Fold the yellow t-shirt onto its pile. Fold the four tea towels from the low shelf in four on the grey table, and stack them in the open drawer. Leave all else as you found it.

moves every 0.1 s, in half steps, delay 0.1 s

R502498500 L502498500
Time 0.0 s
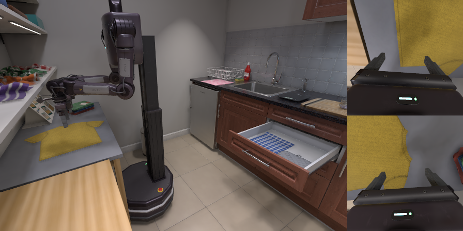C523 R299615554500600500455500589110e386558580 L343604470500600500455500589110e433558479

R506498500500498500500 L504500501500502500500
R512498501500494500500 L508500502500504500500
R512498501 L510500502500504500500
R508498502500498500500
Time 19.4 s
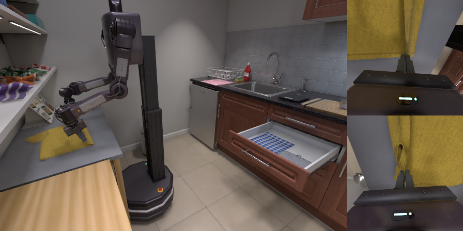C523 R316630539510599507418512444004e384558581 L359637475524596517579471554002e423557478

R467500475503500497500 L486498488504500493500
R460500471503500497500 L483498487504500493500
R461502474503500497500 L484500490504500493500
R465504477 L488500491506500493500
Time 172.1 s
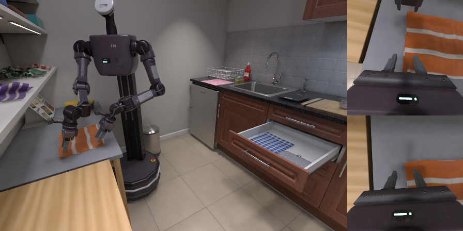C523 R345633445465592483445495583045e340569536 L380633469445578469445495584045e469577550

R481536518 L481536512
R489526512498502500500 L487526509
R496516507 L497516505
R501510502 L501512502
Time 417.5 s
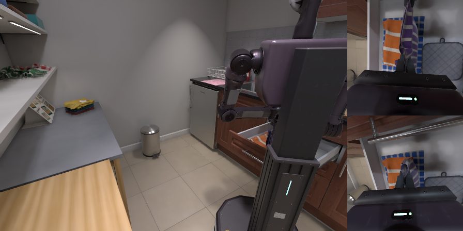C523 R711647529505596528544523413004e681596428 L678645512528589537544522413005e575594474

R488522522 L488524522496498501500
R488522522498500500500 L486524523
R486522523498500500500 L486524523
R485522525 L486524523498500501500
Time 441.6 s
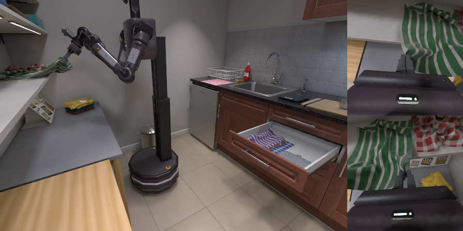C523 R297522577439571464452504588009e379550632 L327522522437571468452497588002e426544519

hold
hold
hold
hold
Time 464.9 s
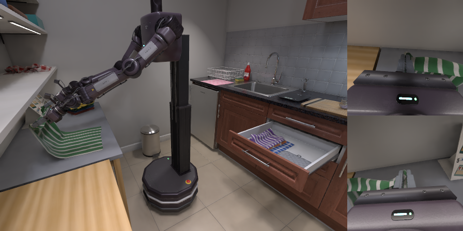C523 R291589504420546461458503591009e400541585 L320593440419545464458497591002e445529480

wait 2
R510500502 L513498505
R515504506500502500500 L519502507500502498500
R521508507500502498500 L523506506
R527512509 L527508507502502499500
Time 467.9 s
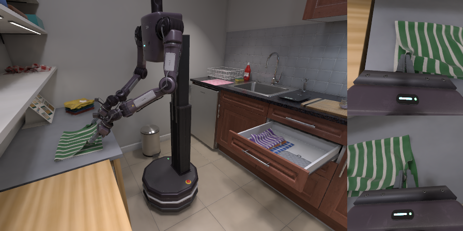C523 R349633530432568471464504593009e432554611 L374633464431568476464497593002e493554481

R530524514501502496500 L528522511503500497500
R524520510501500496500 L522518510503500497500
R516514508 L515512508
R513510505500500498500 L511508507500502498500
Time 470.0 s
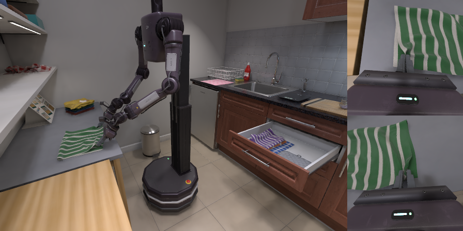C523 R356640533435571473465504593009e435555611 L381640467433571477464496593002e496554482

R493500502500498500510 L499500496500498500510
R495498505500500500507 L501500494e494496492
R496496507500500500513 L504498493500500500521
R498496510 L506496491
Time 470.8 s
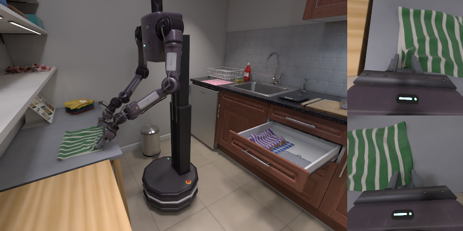C523 R354640535435571472463504593040e434554613 L382640464434571476463496593041e496554480

R498494510 L504490491
R502470507 L505470497
R505446503 L506448501
R507438504e500490533 L509438504
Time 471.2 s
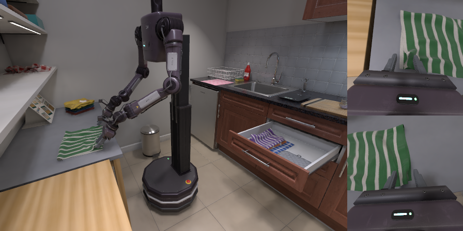C523 R353635537436571472463504593045e434553616 L382635462434571476463496593045e498554479

R507442504 L507442504
R503464503 L504464501
hold
hold
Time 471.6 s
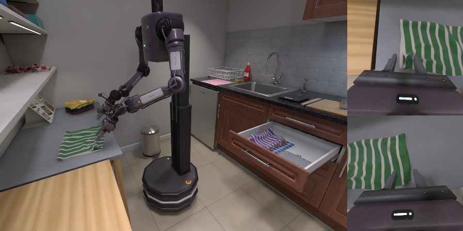C523 R355626538436571472463504593045e435552622 L384626463434571476463496593045e504553477

hold
R504496507500504500500 L504496516500504502500
R509492515498506500500 L509494531498508501500
R511490523499510498500 L515492547498510500500
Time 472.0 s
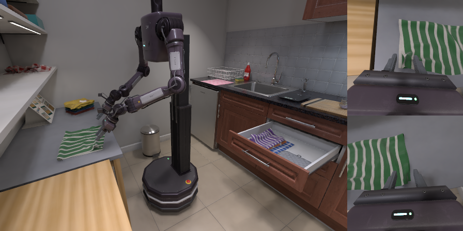C523 R354626539435571473465504594045e435552622 L384626465433571478465497594045e505553477

R514492534500514494500 L517490562498514500500
R516488541500518492500 L521486580498518500500
R519486548498520491500 L524484595499520498500
R520484552498522491500 L526484601499522498500e516500502
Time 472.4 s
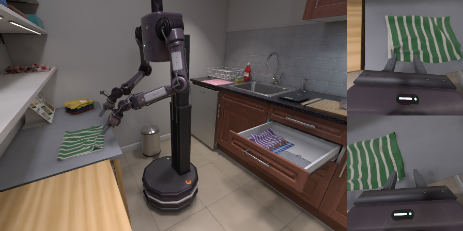C523 R357623546436574480476506597045e439551626 L388623480431571484476498597045e509553478

R521484555500522492497 L527484604496524499497
R520484552498522491500 L527484604496524499500
R520484552498524491500 L527484606498524500500
R522484553500524492500 L525482605498524500500
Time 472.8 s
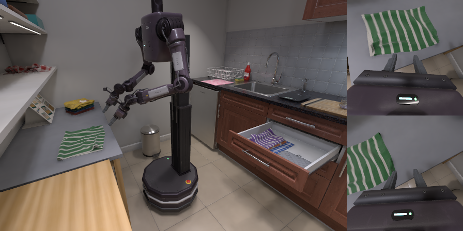C523 R361620559439578490494509599045e445549631 L393620504431572495494501600045e513553479

R522484553500524492500 L525482603498524500500
R522484553498522491500e519486521 L529484604499524498500
R522484553498522491500 L529484604497524497500
R522482553500524492500 L527484604496524499500
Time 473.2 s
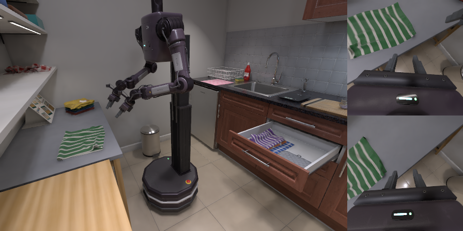C523 R366616571444583499512509599042e450546636 L399616527432573507513502599042e513553483

R522482553501524490500 L527484604498524500500
R524484553499522489500 L529482604498524500500
R524484551498522491500 L530482602498524500500
R523484549500522492500 L530484600499522498500
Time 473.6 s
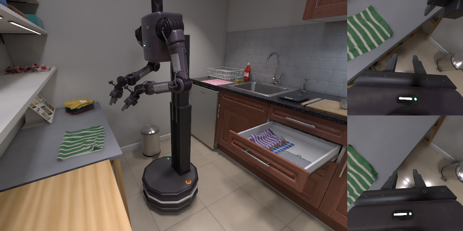C523 R371613583451587508530508595042e456543639 L404612551435574518531505595042e511555488

R521484549500522492497 L529486598499522498497e476506529
R518486542500520494500 L523486582498520500500
R516490533500516494500 L519488565498516500500
R513490524499510496500 L517492548498510500500
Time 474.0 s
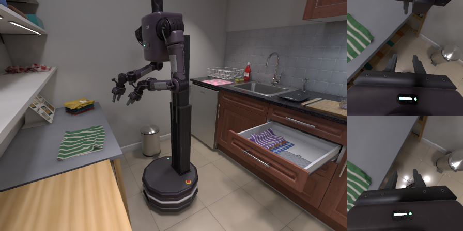C523 R374610593458590515545507589040e463541640 L409610571439575526546506589040e507556495

R510492517500508498500 L513494532500508500500
L508496517
L503498505
hold
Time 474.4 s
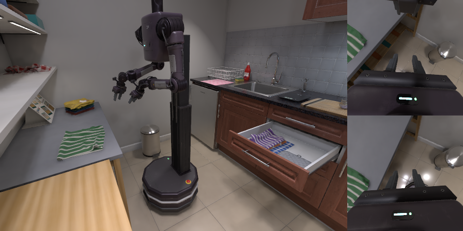C523 R376609596460590517550506587039e466540639 L411609577441575529550506586039e505556498

hold
hold
hold
R504498499 L503498497
hold
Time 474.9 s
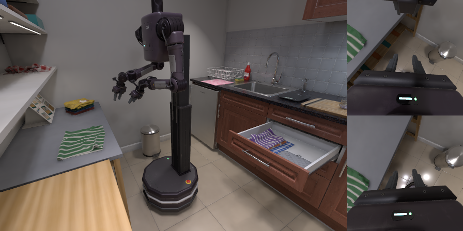C523 R376609596460590517550506587039e465540640 L411609577441575529550506586039e505556498

L505500497
hold
hold
hold
B500499502
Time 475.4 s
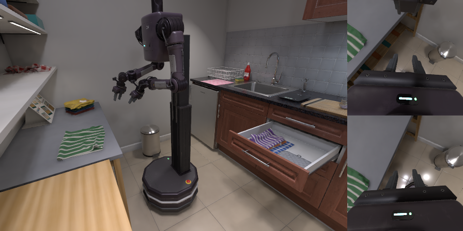C523 R376609596460590517550506587039e465540640 L411609577441575529550506587039e506556498

B501494509
R502500499 B503488519
B505482529
B506476537
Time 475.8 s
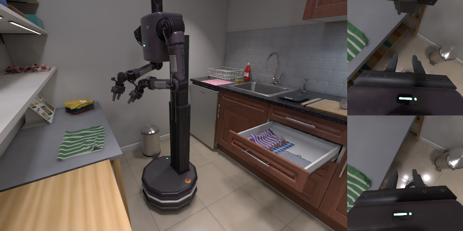C523 R373609593459590515546506589039e461540641 L409609576439575527546506588039e506556500

R498500501 B508471545
B509467553
B511463561
B512459566
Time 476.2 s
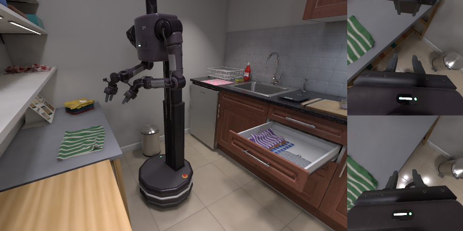C523 R358609586458590509532506594039e441540646 L396609574436575517533506594039e504556512

B513456570
B514454574
B515453577
B515452578
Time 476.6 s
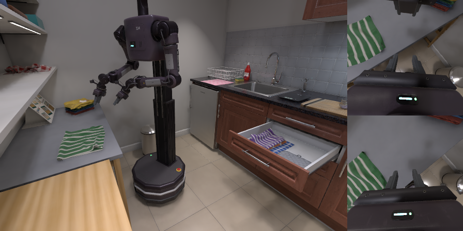C523 R339609570457590499510506599039e407540647 L379609567434575503511506599039e498556530

B515452578
B515452577
B515454575
B513456571
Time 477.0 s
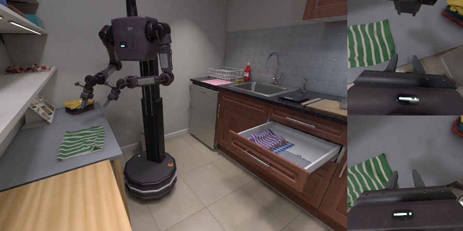C523 R323609549458590489486506599039e371540639 L362609555435575487486506599039e487556548

L502498499 B512459566
B511463560
R504498501500500500500 B510467553
B508472545
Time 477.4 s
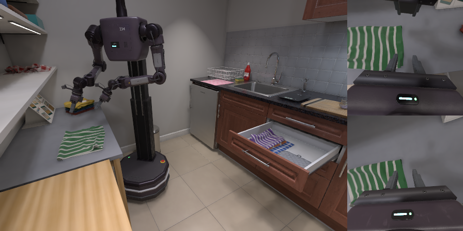C523 R314609528461590481467506594039e341540626 L351609543439575474467506594039e475556561

L504498501500500500500 B506477537
R506498501500500500500 B504482529
R505496503 B503488520
B502494510
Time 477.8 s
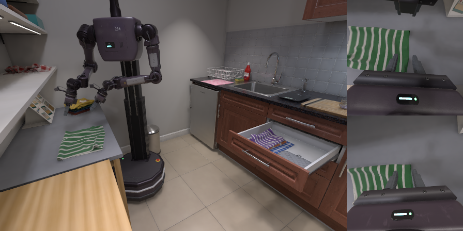C523 R311609517464590477457506590039e326540616 L347609535442575468457506590039e466556568

hold
hold
hold
L500500502
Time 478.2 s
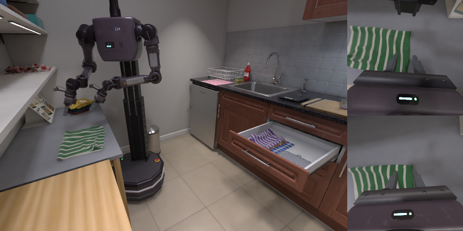C523 R311609516464590477456506590039e325540614 L347609534443575467456506590039e465556568

hold
hold
hold
hold
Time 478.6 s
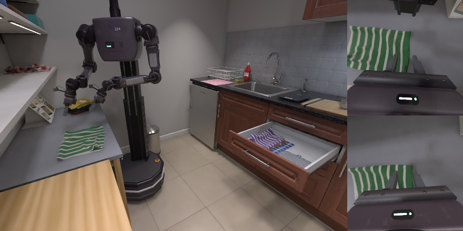C523 R311609516464590477456506590039e325540614 L346609534443575467456506590039e465556568

hold
R501504502 L501504502
R501516502e502518500 L501516502e498518500
R502530500e500536500 L502530500e500536500
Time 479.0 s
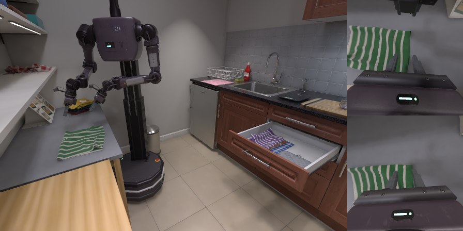C523 R311610516464590477456506590039e325540614 L346610534443575467456506590039e465556568

R502542500e500544500 L502544500e500544500
R502550500e504544499 L502552500e498542501
R502548500e504544499 L501548502e498540500
R504540501e502540500 L501540502e500540500
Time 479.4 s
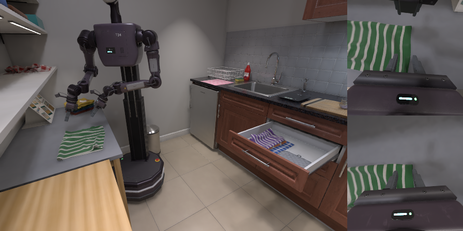C523 R311621516464590477456506590039e326549614 L346620534443575467456506590039e465565568

R503536503e502540500 L501536502e500540500
R501536502e502540500 L501536502e500540500
R501534502e500538502 L502534500e500540500
R501524502e493534502 L502524500e500538498
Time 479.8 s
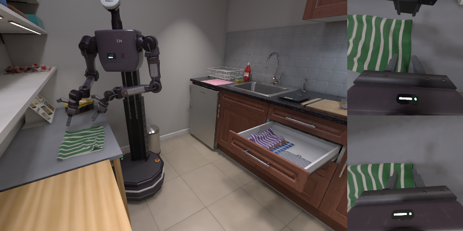C523 R311629516464590477456506590039e326558614 L346629534443575467456506590039e464574568

hold
hold
hold
hold
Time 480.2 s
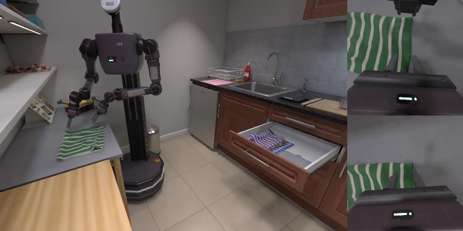C523 R311631516464590476456506590039e325563615 L346631534443575467456506590039e465579568

hold
R500518502 L500518502
R499538506500502500500 L500536502502502500503
R498544508502502500500 L500544502
R497540505502502500500 L500540502502502500500
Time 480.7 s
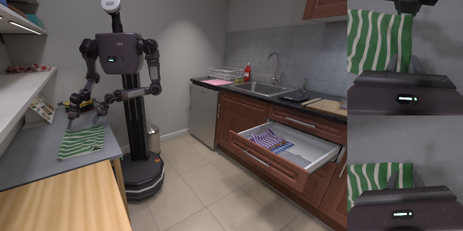C523 R311636516464590477457506590039e327563614 L346635534442575468457505590039e464579568

R499528504 L502528500
R501516502 L502516500
R501510502 L501510502
R502508500 L501510502
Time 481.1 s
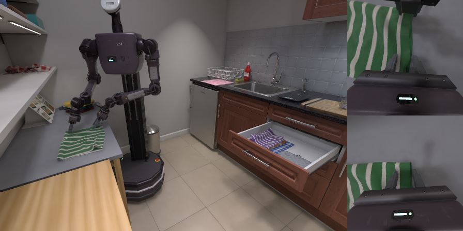C523 R310643517464591478458505590039e330565613 L346642534442575469457504590042e463579568

R502508500 L501508502
R504508501500500500495 L502508500500500500494
R504504501498500500500 L502504499498500500500
R504504499498500500490 L503502497498500500488
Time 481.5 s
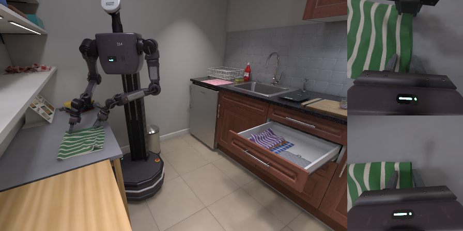C523 R310644517464591478458505590040e330566612 L346644534442575469457504590042e462579568

R505504497 L503502497498500500500
R506504493497500497493 L503502495499500498484
R506504493 L503502495497500497500
R506502493496498499493 L505502495496500499493
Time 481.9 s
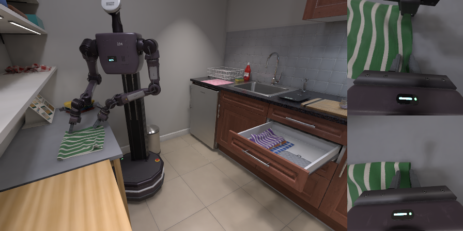C523 R310644517464590477458506591024e331566613 L346644534442575468458506590025e462579568

R506502493494498499500 L505502495496500499500
R506502493495500497494 L505502495497500497494
R504502493495500497500 L506502493495500497500
R504502493493500496495 L505502495493500496496
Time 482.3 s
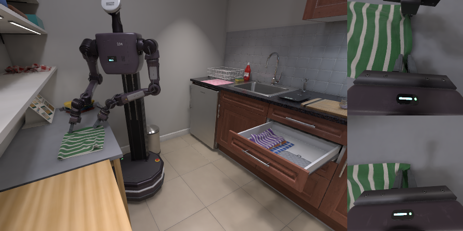C523 R310644516465590475458509590013e333566614 L346644533443575466458509590013e462579568

R504502493489500495500 L505502495491500496500
R505502495489498495500 L505502497491498494495
R505504495493498496500 L505502495493498496500
R503504495496500499500 L504504499
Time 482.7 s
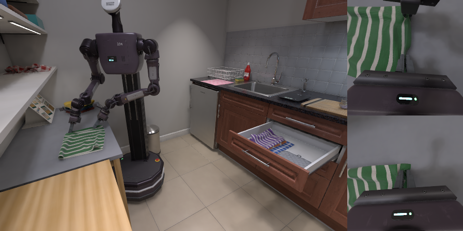C523 R311644515468590469458516589008e337565616 L347644532446574461458516589003e461579567

hold
hold
hold
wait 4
R504498491 L507498496502500499500
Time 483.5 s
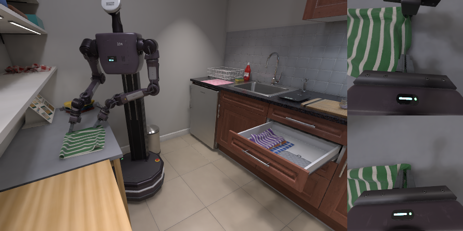C523 R311644515468589468458517589008e337565616 L347644532446574460458518589003e460579567

R508492485 L509490488
R510480478502500500500 L511480480502500500500
R513470474504500501495 L512472476504500501500
R513466474 L513468474504500501500
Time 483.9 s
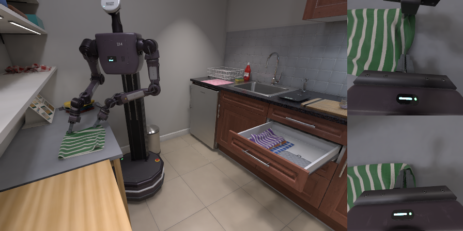C523 R312641511468590469458516589005e336566614 L348641528446575461458516589003e462579566

R512468476503500503500 L513468474503500503500
R512468476 L512468476503500503500
R513468474504500501500 L510468476
R513468474504500501500 L513468474502500500500
